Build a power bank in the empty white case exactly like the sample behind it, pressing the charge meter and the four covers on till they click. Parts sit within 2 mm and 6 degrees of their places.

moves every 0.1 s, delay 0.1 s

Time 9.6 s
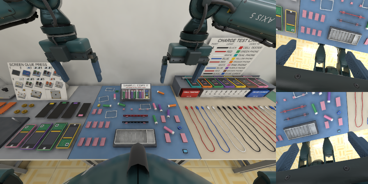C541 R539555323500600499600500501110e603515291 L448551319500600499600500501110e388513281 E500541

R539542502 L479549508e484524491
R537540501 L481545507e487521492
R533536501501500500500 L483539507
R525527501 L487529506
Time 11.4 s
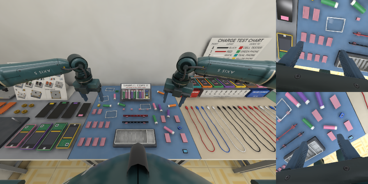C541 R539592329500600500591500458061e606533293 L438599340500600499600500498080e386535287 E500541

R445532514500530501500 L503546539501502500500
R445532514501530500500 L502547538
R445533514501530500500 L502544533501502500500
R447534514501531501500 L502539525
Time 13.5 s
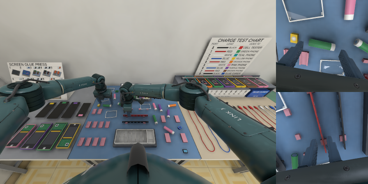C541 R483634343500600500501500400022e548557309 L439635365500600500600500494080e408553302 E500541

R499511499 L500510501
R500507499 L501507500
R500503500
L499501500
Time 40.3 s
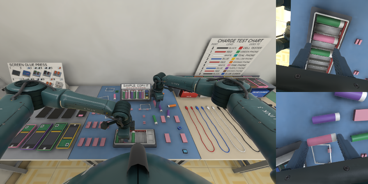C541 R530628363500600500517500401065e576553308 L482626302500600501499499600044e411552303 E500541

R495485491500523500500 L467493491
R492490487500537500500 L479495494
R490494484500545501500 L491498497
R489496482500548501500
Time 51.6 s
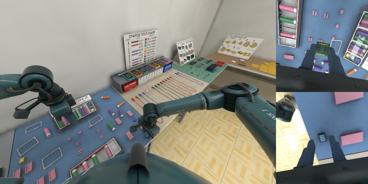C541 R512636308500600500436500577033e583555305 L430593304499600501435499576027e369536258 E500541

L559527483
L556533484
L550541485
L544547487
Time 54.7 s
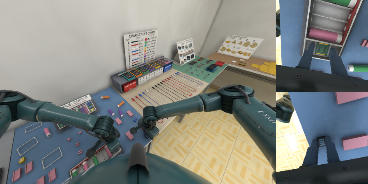C541 R512641308500600500436500577018e582557305 L467636292500600500435500576034e397555294 E500541

hold
L500491500
R500499500 L499483500500499500496
R499492500 L492482499500496500500
R496483499 L482486498500493500500
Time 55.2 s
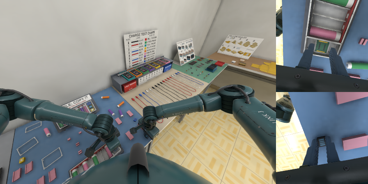C541 R512641308500600500436500577017e582557305 L467632292500600500435500576033e396553294 E500541

R483478494 L467488496500487500500
R468477488 L453490494500480500500
R454479484 L442493492500476500500e453487442
R445482481 L437495491500475500500e454486429
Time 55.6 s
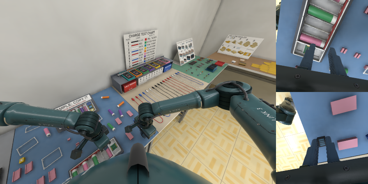C541 R504632306500600500436500577017e576554307 L453627290500600500421500561030e382549282 E500541

R442488480 L435497491500476500500e463487423
R442493480500499501500e443502501 L434498492499476500500
R448501481 L435499492499476500500
R456507484 L434501491500476501500
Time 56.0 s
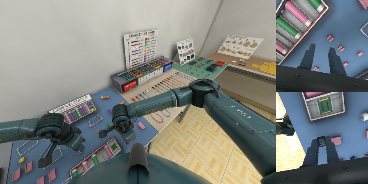C541 R480627297500600500436500576017e553555310 L426625286501600500404501528030e366544249 E500541

R474512491 L434502491500476501500
R489513496 L434502492500475500500
R497509499 L435503492500476500500
R499503500500500500500 L435505491500476501500e507499471
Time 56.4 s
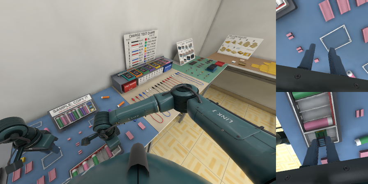C541 R467631292500600500435500576017e539559307 L397626283501600500400501491030e365542221 E500541

L435507492500475501500e505502480
L438508492500475500500e503501490
L447510493500478500500e501500497
L458512495500482501500e500502502
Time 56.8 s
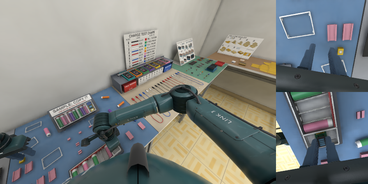C541 R467632292500600500435500576017e539559307 L368628279501600500411501455030e368542211 E500541

L474513497500489501500
L488512499500495501500
L496508499
hold
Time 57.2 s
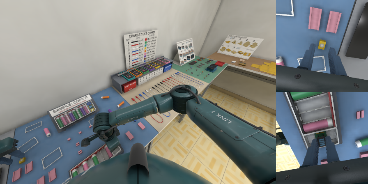C541 R467632292500600500435500576017e539559307 L356634277500600500421500439030e367542213 E500541

hold
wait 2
R500501500 L500501501
R500502499 L500503501
R500503499500499500500 L500505501
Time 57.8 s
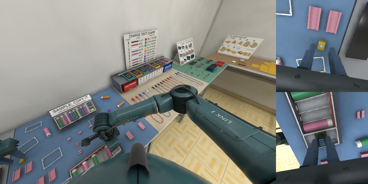C541 R467632292500600500435500576017e539559307 L355635277500600500421500439030e367542213 E500541

R500504499 L500506501
R500504500 L500506500
R500504500 L501506500
R500504500 L501505501
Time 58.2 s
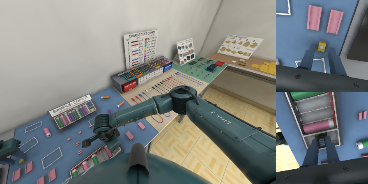C541 R467633292500600500435500576017e539560307 L355637277500600500421500439030e367542215 E500541

R500504500 L500505501
R500504500 L500505500
R500504500
R500504500
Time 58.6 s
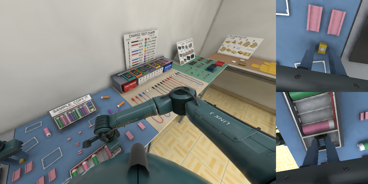C541 R467635292500600500435500576017e539561306 L356639278500600500421500439030e366542217 E500541

hold
hold
R500500500
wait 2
L500500500
R500501500500500500515 L500500500500500500483
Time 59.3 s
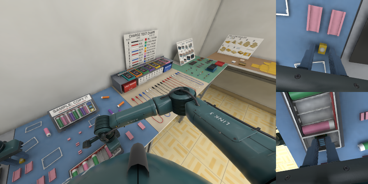C541 R467635292500600500435500576017e539561306 L356640278500600500421500439030e366542217 E500541

R500501500500500500507
hold
hold
R500497500 L500498500
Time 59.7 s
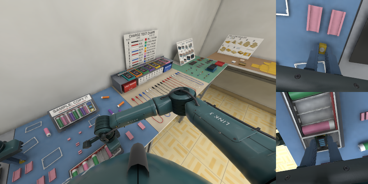C541 R467636292500600500435500576024e539561306 L356640278500600500421500439016e366542217 E500541

R500491500 L502490500
R502486503500499500506 L507483501500502500500
R506483508500497500500 L517482504500509500500
R511482517500495500500 L529483507500516500500
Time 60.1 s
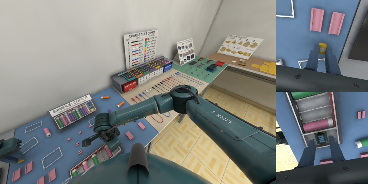C541 R467631293500600500434500575030e539559307 L358635278500600500419500441015e367542215 E500541

R519486530500491500500 L543484510500521500500
R526490541500487500500 L555485513500525500500e499501508
R530495548500485500500 L562488514500526500500e496503517
R532500551500484500500 L563491514500524500500e495501526
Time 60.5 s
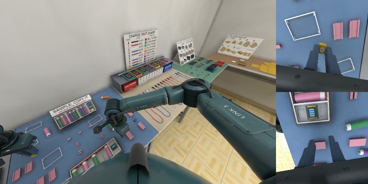C541 R476626307500600500423500564030e549554310 L378628283499600500404500471015e366542215 E500541

R533505551500484499500 L564494512499523500500e495502535
R531509548500485499500 L565495511499522499500
R526513540500487500500 L565496509500522499500
R519516528500490500500 L565497508500521500500
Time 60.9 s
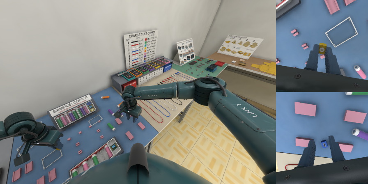C541 R488628327500600500412500547030e560553310 L403625288500600500400500502015e364542230 E500541

R510516516501494500500 L566498506500521500500
R504513507 L565499503500521500500e518505570
R501507502 L566499500500521499500e527504572
L565500498500521499500e537508570
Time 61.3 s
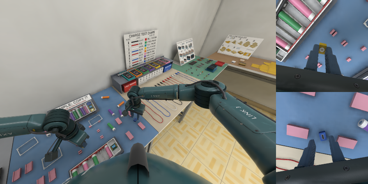C541 R494634335500600500407500538030e561556310 L432624290499600500406499534015e369545259 E500541

L566503495500523500500e546511569
L562505494500523500500e552512561
L553507494500522499500e550511546
L539510494500518499500
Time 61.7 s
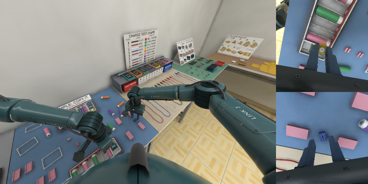C541 R494635335500600500407500538030e561556309 L463625288499600500426499567015e388549288 E500541

L523512496500510499500
L511511498500503500500
L503507499
hold
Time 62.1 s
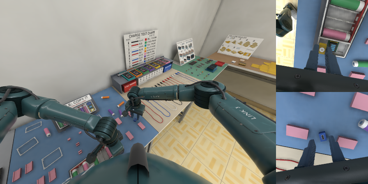C541 R494635335500600500407500538030e561556310 L472630287499600500435500576015e401554297 E500541

L500500500500500499500
hold
hold
R500501500 L499500500
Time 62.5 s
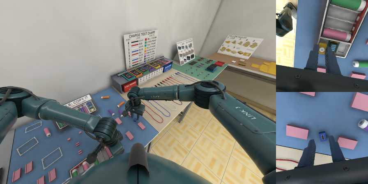C541 R494635335500600500407500538030e561556310 L472631287500600500435500576015e401554297 E500541

R499503500 L499501501
R499505500 L499503501
R499506500 L499504500
R499505500 L499504500
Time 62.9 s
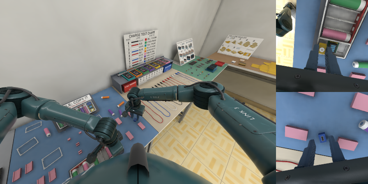C541 R493636335500600500407500538030e561557309 L471631287500600500435500576015e400554297 E500541

R499505500 L500503500
R500506501 L500503500
R500506501 L500504500
R500506500 L500504500
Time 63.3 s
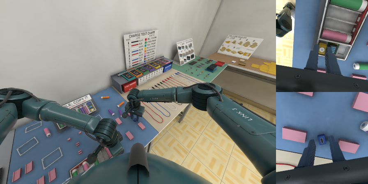C541 R493638335500600500407500538030e560558309 L471633287500600500435500576015e400555297 E500541

hold
R500502500 L500501500
hold
hold
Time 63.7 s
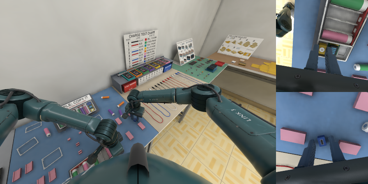C541 R493640335500600500407500538030e559559309 L471634287500600500435500576015e400556297 E500541

hold
R500499500500500500483 L500500500500500500507
hold
R500500500
hold
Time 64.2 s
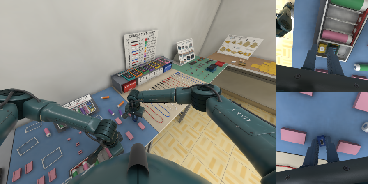C541 R493640335500600500407500538016e559559309 L471634287500600500435500576022e400556297 E500541

hold
hold
L499493501
L495486504500500500540
L486484512500500500540
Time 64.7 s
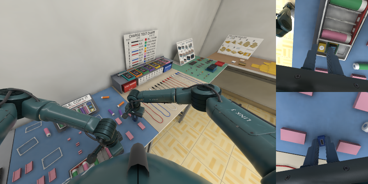C541 R493640335500600500407500538016e559559309 L471632287500600500435500576022e400555297 E500541

R500499500 L475486521500499500540
R501492499 L466489532500498500540
R502484496500501500500 L461491540500498500539
R506480487500505500500 L463493546
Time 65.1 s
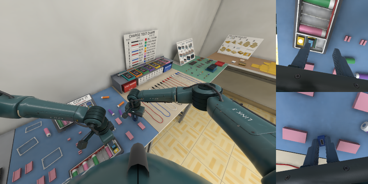C541 R493637335500600500407500538016e560558309 L459626298500600500433500575055e390548290 E500541

R509478476500509500500 L467496550500498500500e489490489
R503479465499514500500 L474498554500497501500e500491501
R491482456499516500500 L483501556500497501500
R474488454499516500500 L494504558500498500500
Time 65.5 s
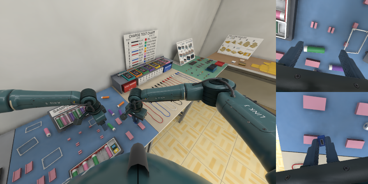C541 R495628323500600500415500552016e567553310 L446625321500600500431500572080e384544285 E500541

R461492458500515500500 L504507557500498500500
R451497462500514500500 L513511551501498500500
R449501467499512500500 L516515539501498500500
R453505474499509500500 L513515524
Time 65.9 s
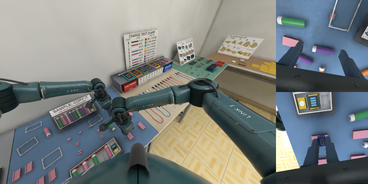C541 R477626305500600500428500570016e554554310 L448629344500600499429501570080e395547295 E500541

R460508481500508500500 L507514511
R475511489 L503509503
R488512495
R496508499
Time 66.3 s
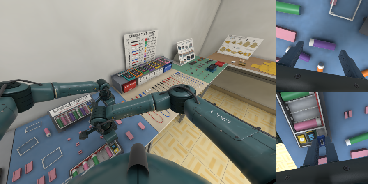C541 R463629297500600500435500576016e537558307 L451634349500600500428500570080e402550299 E500541

hold
R500500500
R501500500500501500500
hold
